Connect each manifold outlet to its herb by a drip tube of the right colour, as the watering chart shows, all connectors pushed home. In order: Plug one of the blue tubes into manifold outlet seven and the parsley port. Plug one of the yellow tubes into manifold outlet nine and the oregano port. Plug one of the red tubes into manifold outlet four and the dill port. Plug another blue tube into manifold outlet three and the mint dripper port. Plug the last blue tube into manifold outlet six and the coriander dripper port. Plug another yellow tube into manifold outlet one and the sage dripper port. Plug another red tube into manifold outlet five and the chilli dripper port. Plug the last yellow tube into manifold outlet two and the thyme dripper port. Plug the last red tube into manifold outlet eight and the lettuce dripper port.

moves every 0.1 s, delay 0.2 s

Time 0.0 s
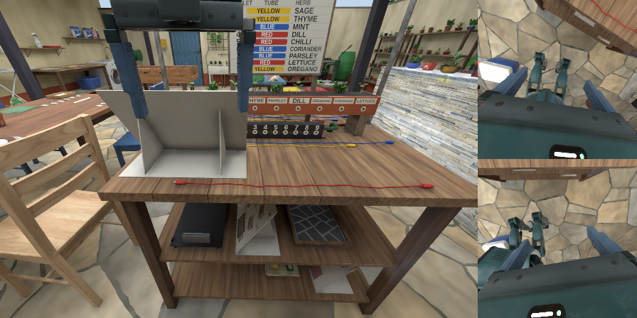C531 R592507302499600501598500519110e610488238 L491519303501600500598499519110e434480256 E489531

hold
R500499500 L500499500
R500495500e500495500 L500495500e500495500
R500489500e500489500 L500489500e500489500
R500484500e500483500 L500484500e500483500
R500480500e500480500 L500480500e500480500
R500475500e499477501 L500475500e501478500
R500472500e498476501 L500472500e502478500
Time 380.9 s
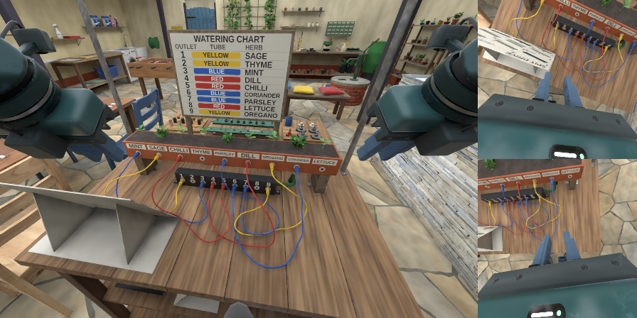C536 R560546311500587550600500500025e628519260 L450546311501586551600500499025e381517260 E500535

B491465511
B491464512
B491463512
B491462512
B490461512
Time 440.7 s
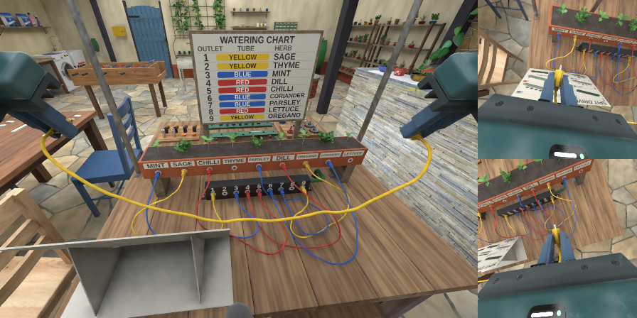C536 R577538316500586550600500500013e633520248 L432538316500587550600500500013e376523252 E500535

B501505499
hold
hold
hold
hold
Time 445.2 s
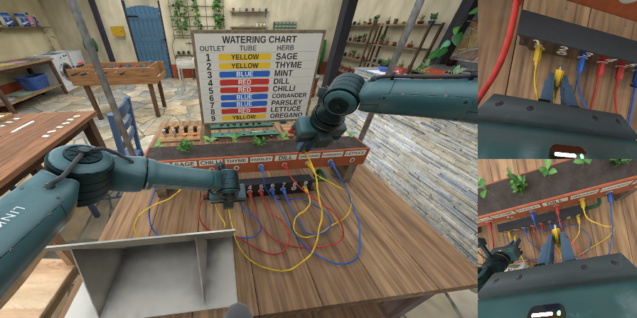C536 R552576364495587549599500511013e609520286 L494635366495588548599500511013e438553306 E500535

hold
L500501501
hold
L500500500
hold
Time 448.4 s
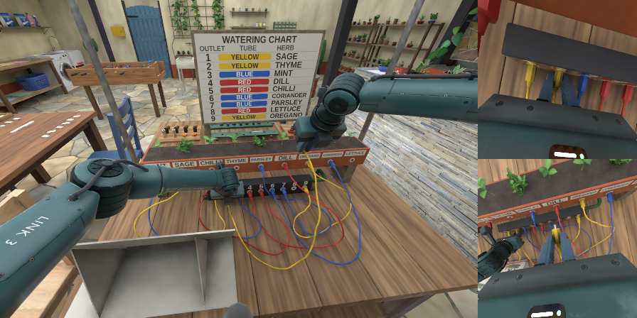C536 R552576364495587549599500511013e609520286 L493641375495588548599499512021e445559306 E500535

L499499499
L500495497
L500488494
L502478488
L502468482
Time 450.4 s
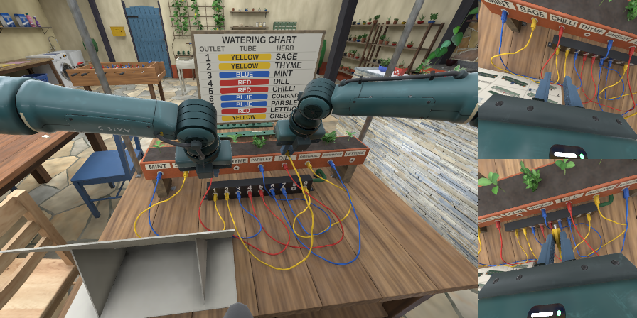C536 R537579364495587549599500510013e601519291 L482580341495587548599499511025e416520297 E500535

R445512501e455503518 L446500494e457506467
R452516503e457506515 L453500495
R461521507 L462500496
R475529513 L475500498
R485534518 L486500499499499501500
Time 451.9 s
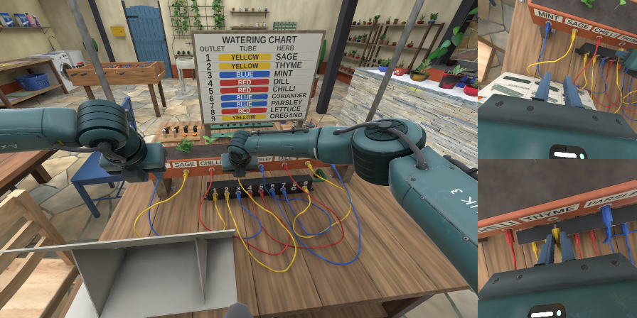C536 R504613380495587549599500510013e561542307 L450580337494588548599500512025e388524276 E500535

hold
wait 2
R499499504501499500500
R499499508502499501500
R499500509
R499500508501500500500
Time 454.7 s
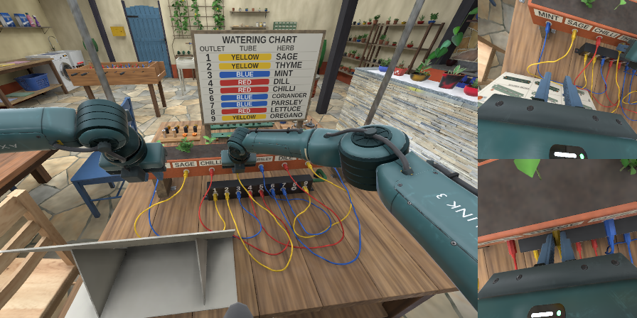C536 R503613385494586550599500511017e557544307 L450580337494588548599500512025e388524276 E500535

R500500499
R500495497
R501489493
R501479488
R502471483
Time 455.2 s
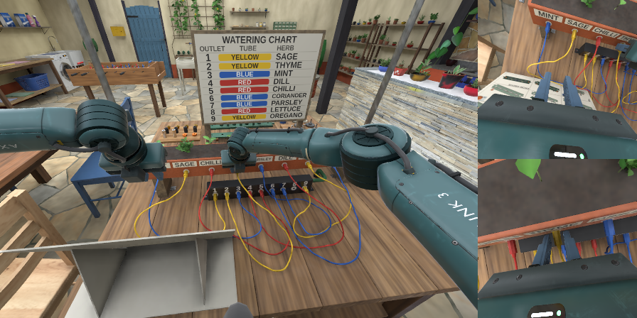C536 R503612385494586550599500511025e557544307 L450580337494588548599500512025e388524276 E500535

R503463478e520468496
R504458475e521465494
R505456473e521466492 L500498499
R508457472e522468490 L500497498
R514461470500501500500e527470487 L499492494501501500500
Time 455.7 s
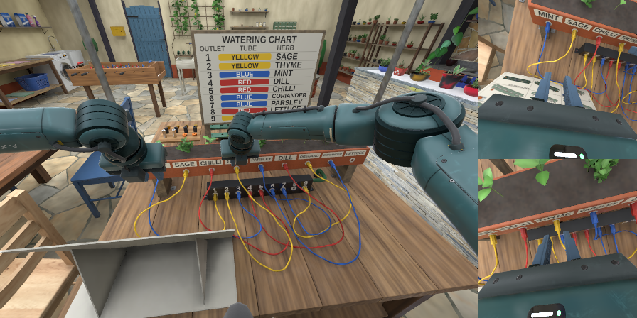C536 R504596375494586551599500511025e566530305 L450580337494588548599500512025e388524276 E500535

R521464467e532472485 L499488491
R529469463499502500500e538475481 L500482486500502500500
R535472461499502500500e542478478 L500478484500502500500
R539475460499503500500e544482474 L500476482500503500500
R540475460e544485471 L500475482
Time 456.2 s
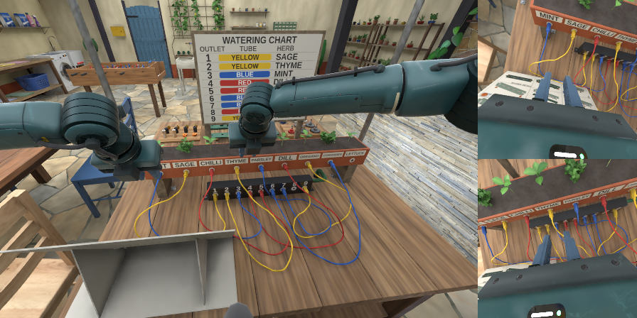C536 R512576359495586551600500510025e582515298 L450575333495587548599500510025e386523273 E500535

R540476460499502500500e543488468 L499476481501502500500
R540475460499503500500 L499475481501502500500
R540475459499503500500 L499475482500503500500
R541475459499503500500 L499475482500503500500
R541476460 L499476482500502500500
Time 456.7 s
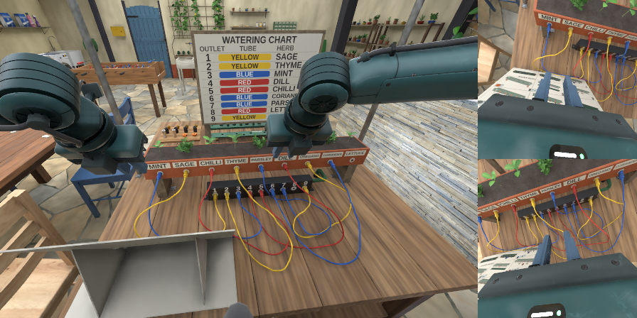C536 R533563338496586551600501506025e604508283 L450563323497587550600500506025e383520266 E500535

R540477460499502499500 L500476482500502500500
R536478464499502499500 L500478483500502500500
R530481469499502500500e523509466 L499482486500502500500
R522487478499502500500 L499487490
R514492486 L499492494
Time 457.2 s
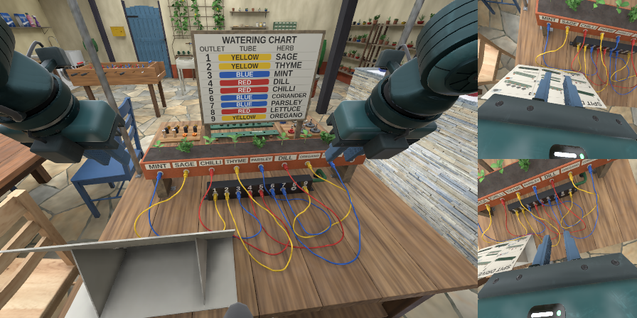C536 R553551317498586551600501502025e623511262 L449550314500587550600500501025e381518261 E500535

R507496494 L500496497500500500500
hold
hold
R500500500
B499500501
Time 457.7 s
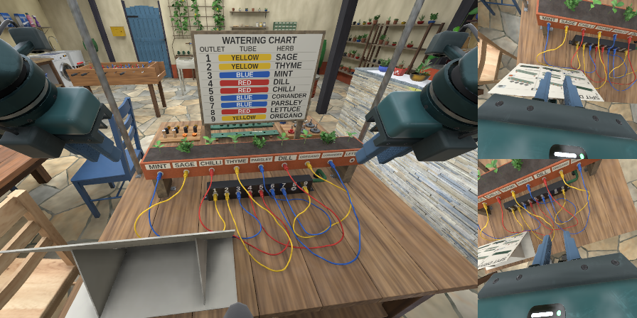C536 R559547310499586551600501500025e628514254 L449546311500586550600500500025e380517259 E500535

B491501506
B477502515
B461504526
B449505533
B445505536
B448505534
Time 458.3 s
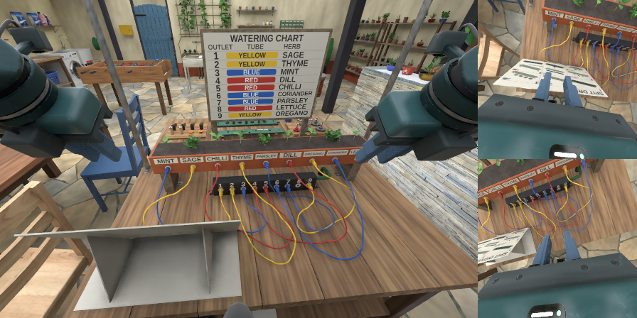C536 R559547310499586550600501500025e628514254 L449546311500587550600500500025e380517258 E500535

B458504528
B472503519
B490501510
B507503512
B521507526
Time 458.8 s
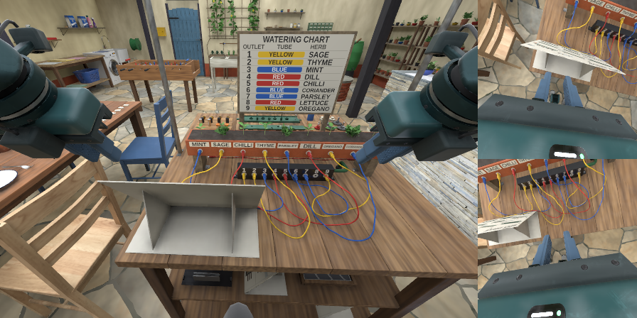C535 R559547311499586551600501500025e628514255 L449546311500586551600499500025e381517260 E500535

B532513544
B540517559
B545519567
B545519567
B541518561
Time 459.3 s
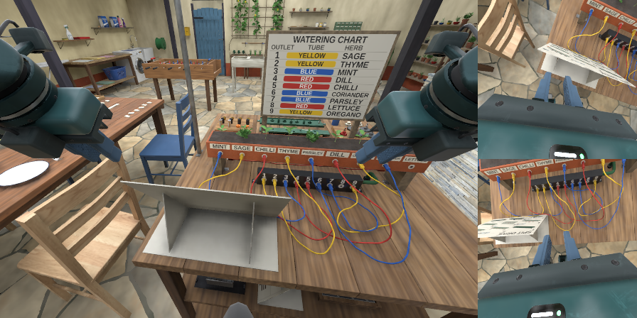C536 R559547310499586551600501500025e628514255 L449546311500586550600500500025e380517259 E500535

B533515550
B523510535
L501499498 B510504517
hold
hold
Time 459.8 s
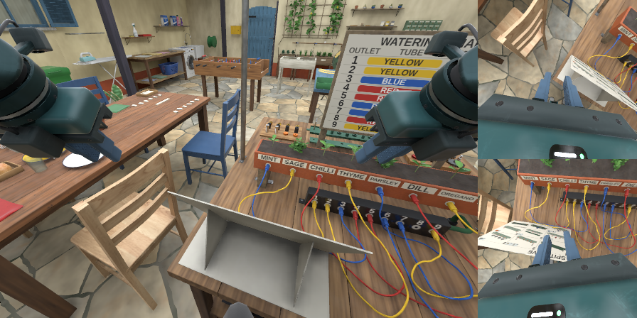C536 R559547310500586550600500500025e629514254 L449546311501587550600499500025e381517258 E500535

hold
hold
hold
hold
hold
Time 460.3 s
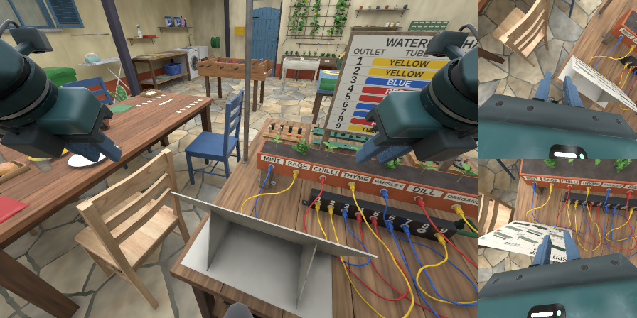C536 R559547310499586551600501500025e628514254 L449546311500586550600499500025e380517259 E500535

hold
hold
R495503499500497498520
R488506497499493495500
R478511496498487490500
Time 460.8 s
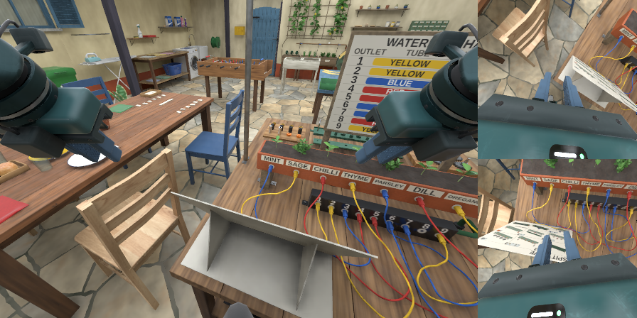C536 R559547310499586551600501500025e628514254 L449546311500586550600500500025e380517259 E500535

R470516495497482487500
R461520493497477483500
R456523491497474481500e455471536
R454524491496473480500
R454524492496472479500
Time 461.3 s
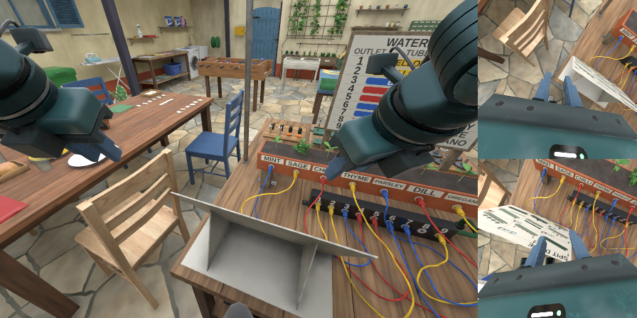C536 R547553308503588548595482526045e618506265 L449546311500586550600500500025e380517259 E500535

R454524492496472479500
R454524492496473480500
R459521492496476483500e440495522
R465518493497479485500
R475513495498484489500
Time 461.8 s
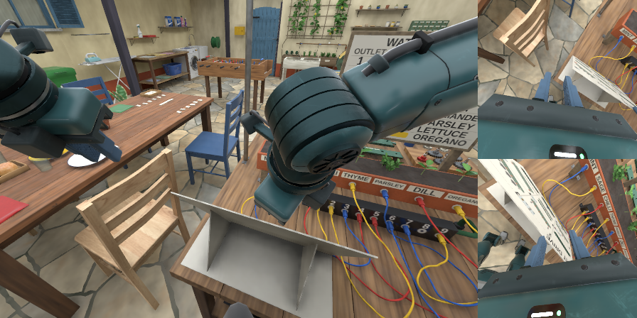C536 R523566304514588546559455567045e587496284 L449546311500586550600500500025e380517259 E500535

R484508498499489493500
R492503499
hold
R500500500
hold
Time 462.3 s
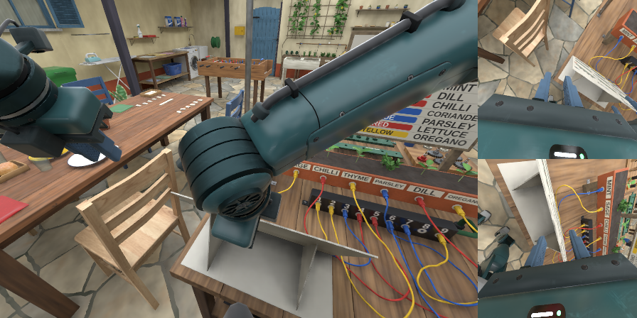C536 R511572302518586547531450580045e569496289 L449546311500586550600500500025e380517259 E500535

R500501501
R501505502
R503511505
R504517509
R505521512
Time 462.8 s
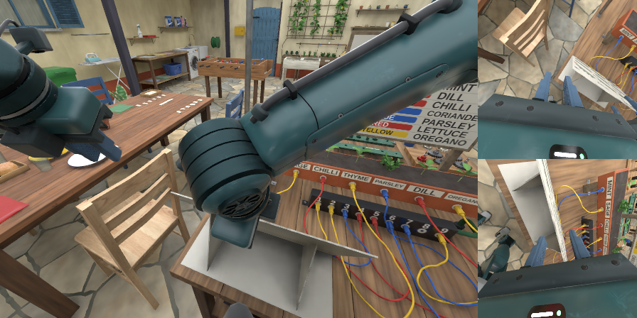C536 R511573302518586547532450580045e569496290 L449546311500586550600500500025e380517259 E500535

R505524512499499499500
R505524512
R504519510
R503514507e501505504
R502507504e500501501
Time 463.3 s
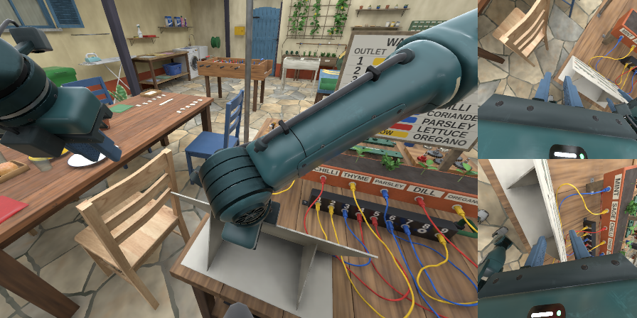C536 R514584308519587546531450581045e569502294 L449546311500586550600500500025e380517259 E500535

hold
R500500500
R500500500500500500460
R500500500500500500460
R500500500500500500460
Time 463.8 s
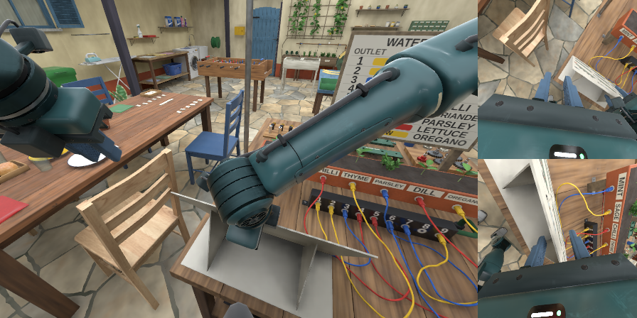C536 R515587310518587546531450581045e569504295 L449546311500586550600500500025e380517259 E500535

hold
hold
hold
hold
R500499500500500500500
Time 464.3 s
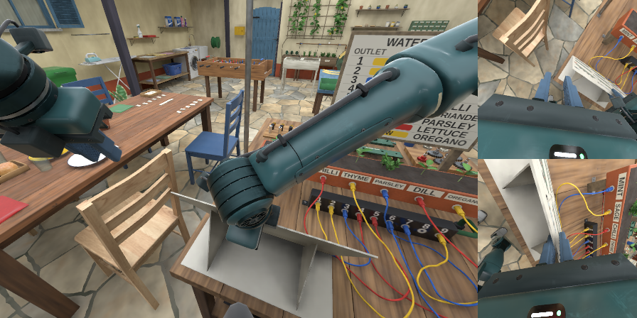C536 R515587310518587546531450581005e569504295 L449546311500586550600500500025e380517259 E500535

hold
hold
R501499503
R503499506
R505499510
R506499512
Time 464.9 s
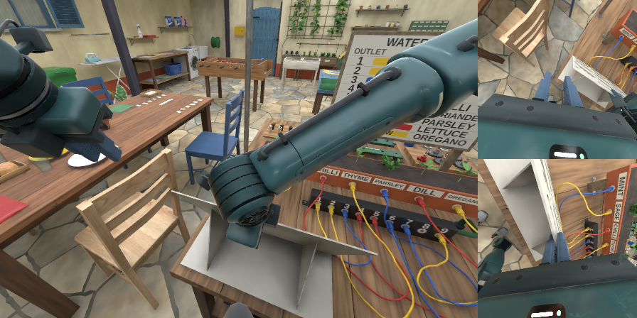C536 R515587311518587546531451581002e570504295 L449546311500586550600500500025e380517259 E500535

R505499511502499500500
R504499509
hold
hold
hold
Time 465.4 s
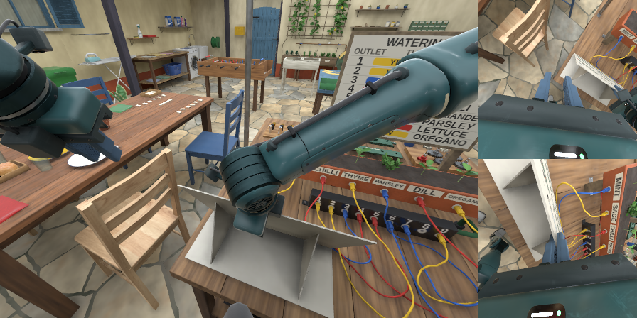C536 R517587315518587546531451581002e574505295 L449546311500586550600500500025e380517259 E500535

R500499501501499500522
hold
R500499500
hold
hold
hold
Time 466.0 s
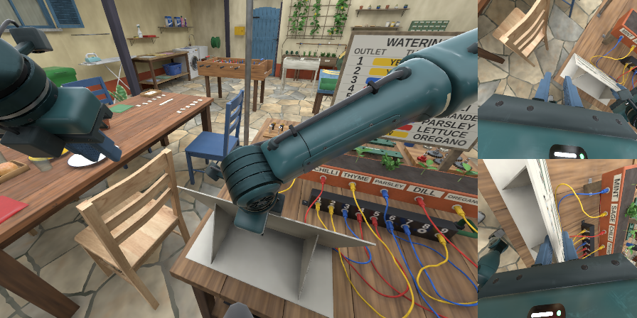C536 R517587316517587547531450581024e574505295 L449546311500586550600500500025e380517259 E500535

hold
R499496498
R498490494
R496482490
R496474487501501500500
R500469485501504502500
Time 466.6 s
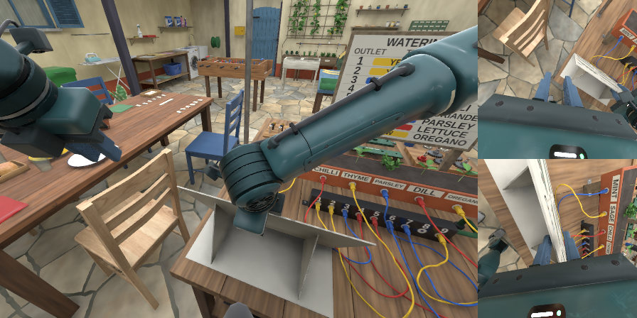C536 R517585314517587547531450581024e574504294 L449546311500586550600500500025e380517259 E500535

R506467486502507505500e514481483
R516468490502513509500
R526471494502518513500
R535474499503523517500
R541476502504526519500
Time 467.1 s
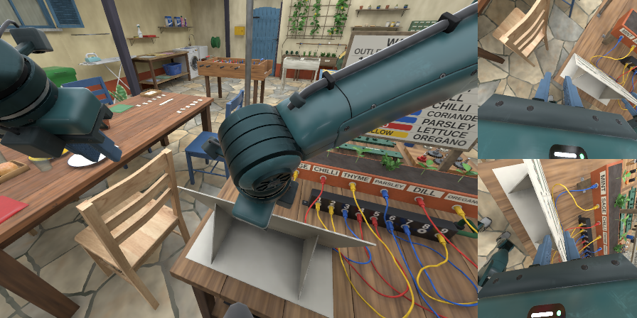C536 R519570308516586548542450576024e580496287 L449546311500586550600499500025e380517259 E500535

R543477503504528520500
R543477504503528521500e555515463
R543477504503528521500
R543477503504527520500
R539479503503525517500
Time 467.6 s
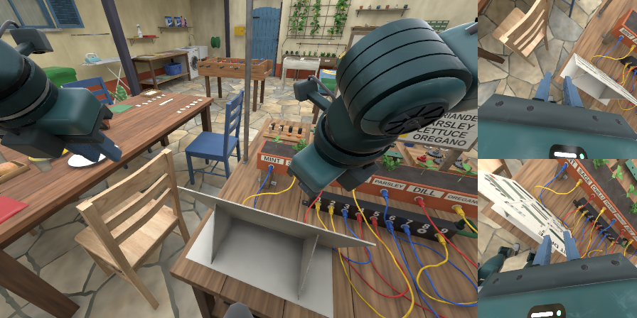C536 R539557308507588547585469543024e609500272 L449546311500586550600499500025e380517259 E500535

R532482503503521515500
R523487503502515511500
R515492502501510507500
R508496501
hold
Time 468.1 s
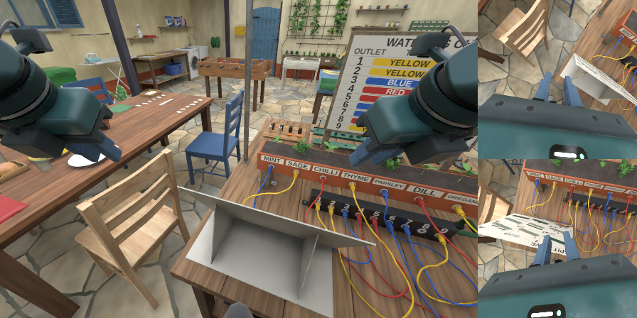C536 R557547310500586551600497505024e626512256 L449546311500586550600499500025e380517259 E500535

hold
hold
hold
B499499501
B497497502
B495495503
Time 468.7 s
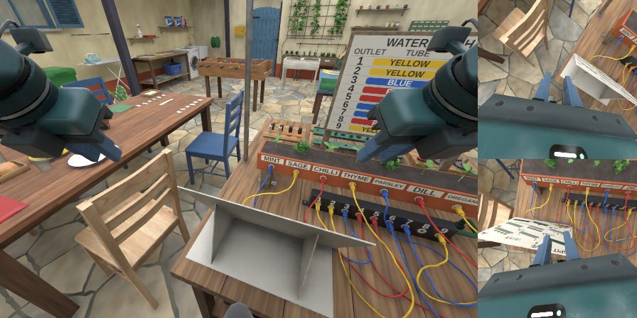C536 R559546310500586551600500501024e628513254 L449546311500586550600500500025e380517259 E500535

B494493503
B493492504
R500500500 B492490505
B490489507
B489487508
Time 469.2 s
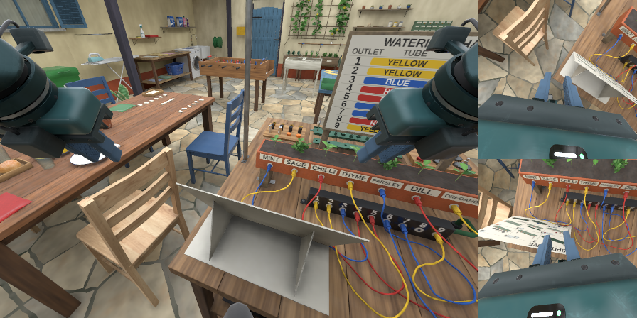C536 R559546310500586551600499501024e627513254 L449546311500586550600500500025e380517260 E500535

B488486508
B486484509
B485482510
B483481511
B482480511
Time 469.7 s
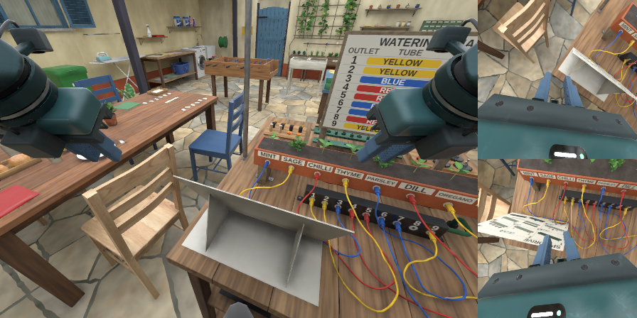C536 R559546310500586551600499501024e627513255 L449546311500587550600499500025e380517260 E500535

B481478512
B480476513
B479475514
B478474515
B477473516
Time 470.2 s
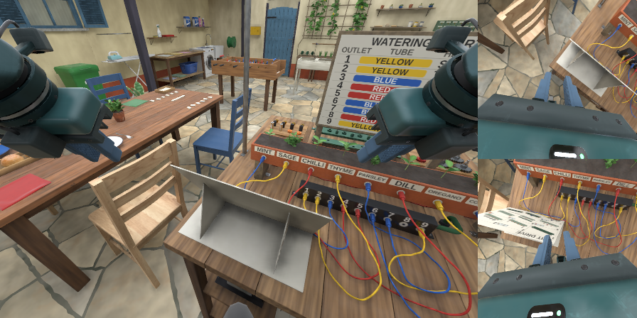C536 R559546310500586551600499501024e627513255 L449546311500586550600499500025e379517261 E500535

B475471516
B474470517
B473469517
B472468518
B472466519
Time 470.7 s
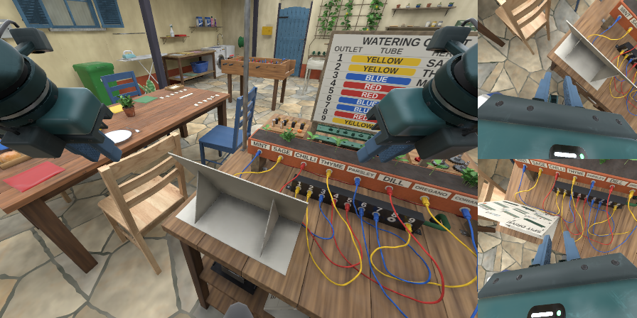C536 R559546310500586551600499501024e626513255 L449546311500586550600500500025e379517261 E500535

B471465520
B470464520
B469464520
B468463521
B467462521
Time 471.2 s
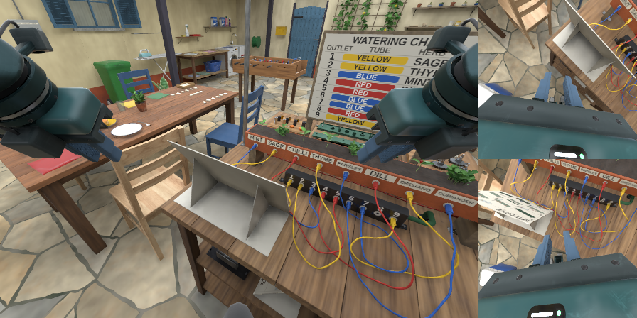C536 R559546310500586551600499501024e626513255 L449546311500586550600500500025e379517261 E500535

B467461522
B467460522
B466459523
B465459523
B465458523
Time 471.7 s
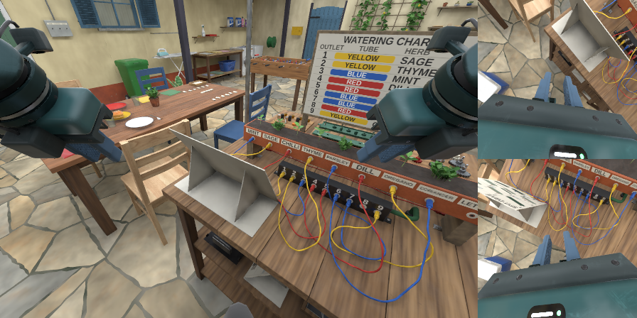C536 R559546310500586551600499501024e626513255 L449546311500586550600499500025e379517262 E500535

B464458523
B464458524
B464457524
B464457524
B463456524
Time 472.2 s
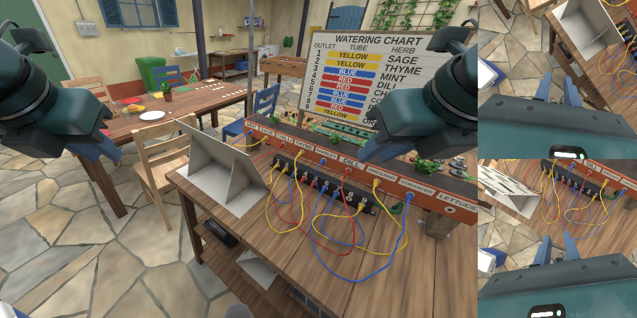C536 R559546310500586551600499501024e626513255 L449546311500586550600500500025e379517262 E500535

B463456525
B463456525
B463456525
B463456524
B463456524
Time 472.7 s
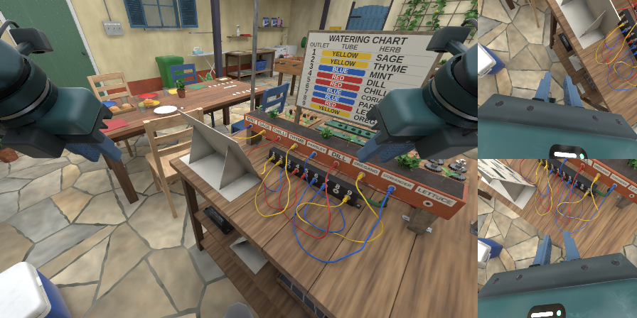C536 R559546310500586551600499501024e626513255 L449546311500586550600500500025e378517262 E500535

B463457524
B463456525
B464457525
B464457524
B465458523
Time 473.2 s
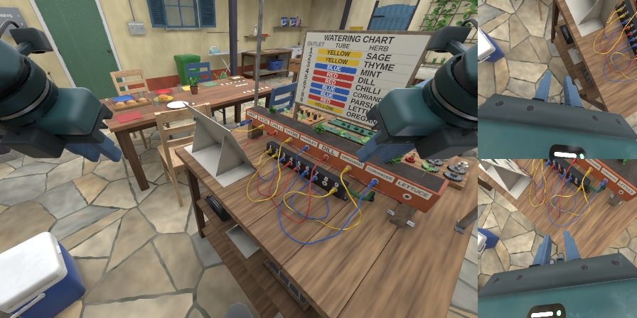C536 R559546310500586551600499501024e626513255 L449546311500586550600499500025e379517262 E500535

B465458523
B465458523
B465459523
B466460523
B467461522
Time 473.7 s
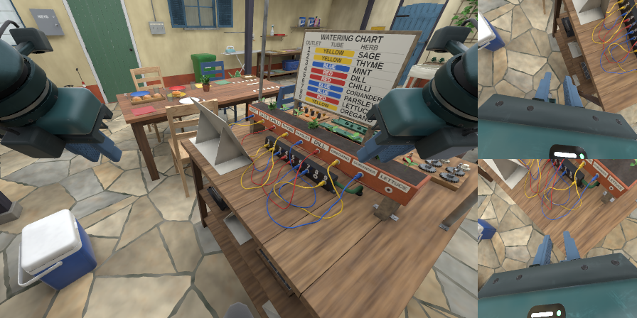C536 R559546310500586551600499501024e626513255 L449546311500586550600499500025e379517262 E500535

B467462521
B468462521
B469463521
B470464520
B470465520
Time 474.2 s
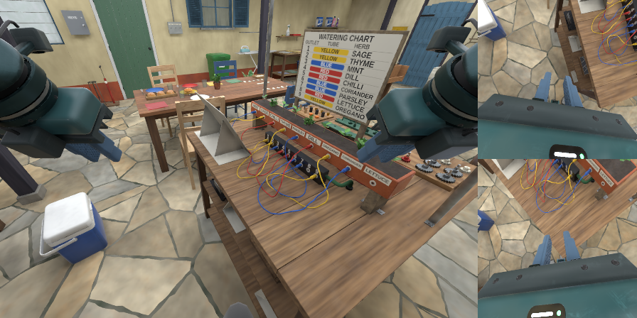C536 R559546310500586551600499501024e626513255 L449546311500586550600499500025e379517262 E500535

B471466519
B472467519
B473468518
B474469517
B474470516
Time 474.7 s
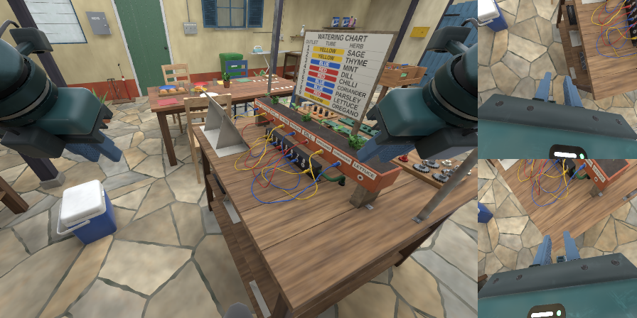C536 R559546310500586551600499501024e626513255 L449546311500586550600500500025e379517261 E500535

B475472516
B477473515
B479475514
B480476514
B480477513
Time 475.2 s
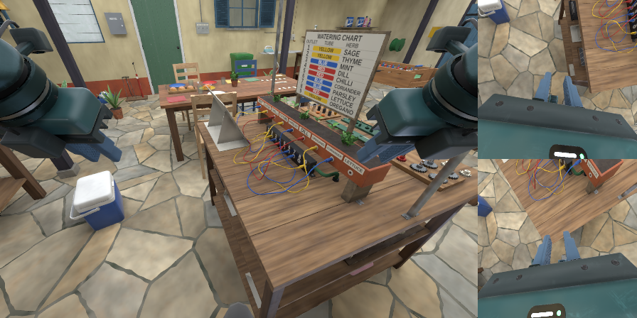C536 R559546310500586551600499501024e626513255 L449546311500586550600499500025e379517261 E500535

B481479512
B483480511
B485482510
B486483510
B486485509
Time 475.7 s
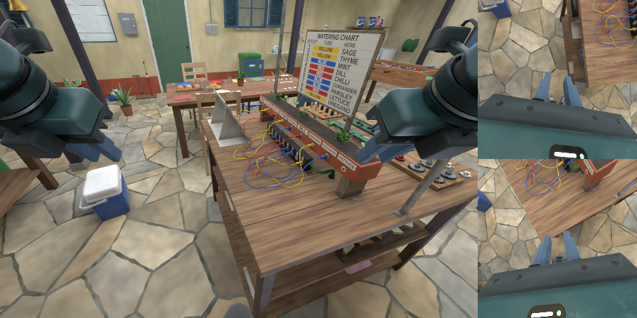C536 R559546310500586551600499501024e627513255 L449546311500586550600500500025e380517260 E500535

B488486508
B489488506
B491490506
B492492505
B494493504
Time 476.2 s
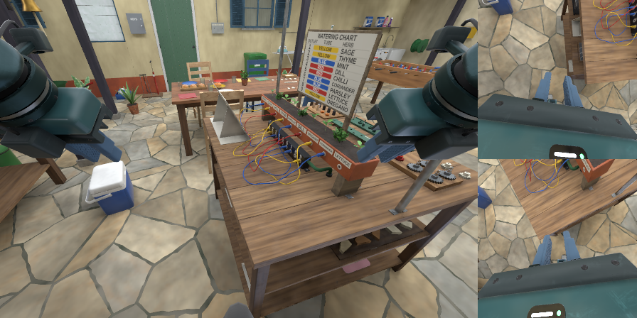C536 R559546310500586551600500501024e627513255 L449546311500586550600500500025e380517260 E500535

B495494503
B497496502
hold
hold
hold
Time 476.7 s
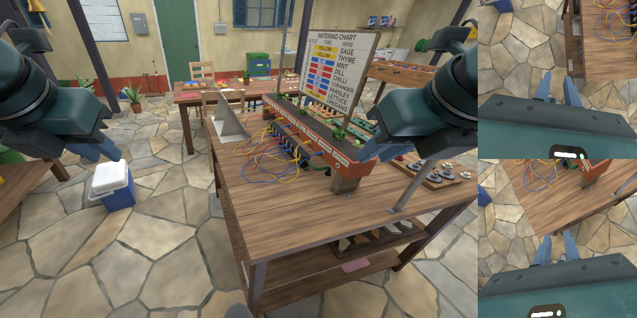C536 R559546310500586551600500501024e627513255 L449546311500586550600500500025e380517259 E500535

hold
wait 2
B501498500
B502496500
B502494500
B503491501
